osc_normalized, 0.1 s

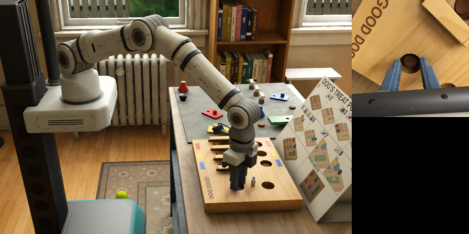R 567 -467 50, 0 0 -100, 68 74 0, 30. Base. Camera 364 -1428 751, 2 89 -45, 100 -2 0

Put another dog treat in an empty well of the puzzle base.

[0.004, 0.017, 0.075, -0.002, -0.002, 0.012, 0.25, 0.000, 0.000, 0.000]
